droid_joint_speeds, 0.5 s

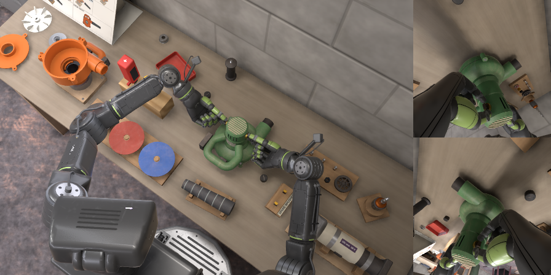R joints 37 24 -29 88 82 -81 125, 518 -34 145, 7 100 -1, 0 -1 -100, 5, tips 15 32 125, 16 61 126, 6 44 74, -10 40 66, -22 39 60. L joints 49 34 -44 77 102 -78 111, 525 75 145, -7 -100 0, 0 0 100, 6, tips 15 -32 125, 15 -62 126, 6 -43 75, -10 -40 66, -22 -39 60. Torso joints 448. Base. Camera 92 -218 1363, 27 23 -93, 55 -83 -5

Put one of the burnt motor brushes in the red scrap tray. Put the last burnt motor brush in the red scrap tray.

[0.00, 0.00, 0.00, 0.00, 0.00, 0.00, 0.00, 1.00, 0.000, 0.013, -0.003, 0.001, -0.015, -0.004, 0.000, -0.001, -0.002, 0.000, 0.000, -0.002, 0.002, 0.000, -0.002, 0.00, 0.00, 0.00, 0.00, 0.00, 0.00, 0.00, 1.00, 0.000, -0.011, 0.000, 0.003, 0.016, -0.003, 0.000, 0.000, -0.002, 0.000, 0.000, 0.000, 0.000, 0.000, 0.000, 0.000, 0.000, 0.000, 0.000]
